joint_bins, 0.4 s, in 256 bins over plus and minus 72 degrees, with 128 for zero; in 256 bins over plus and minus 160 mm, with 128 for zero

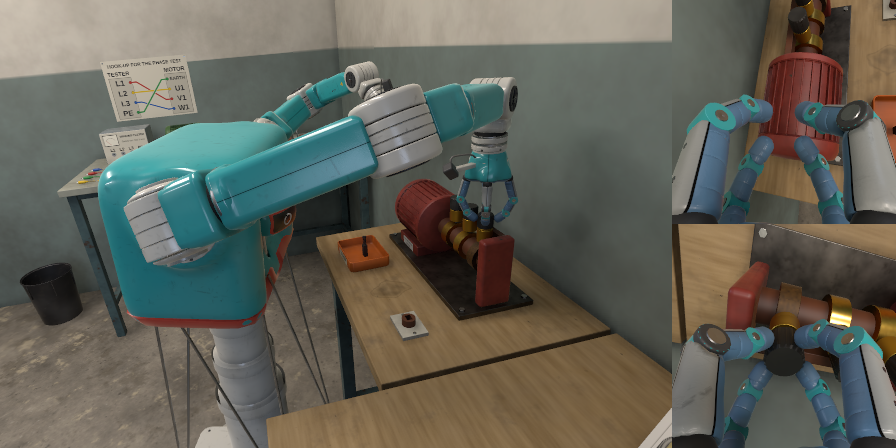R joints 112 26 -88 63 -68 87 162, 535 -33 182, 1 -1 -100, 26 97 0, 27, tips 0 -19 122, 19 0 122, 0 21 122, -21 0 122. L joints 49 94 -17 130 -73 55 -63, 419 246 274, 49 -57 -66, -56 -79 26, 28, tips 0 20 123, 20 0 124, 0 -21 123, -21 0 123. Torso joints 341. Base. Camera 320 -767 505, -8 91 -40, 100 6 -8

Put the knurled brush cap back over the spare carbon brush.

126 128 135 127 123 132 63 61 128 127 128 129 128 128 128 129 128 127 128 128 128 128 128 128 128 128 128 57 128 128 128 128 128 128 128 128 128 128 128 128 128 128 128 128
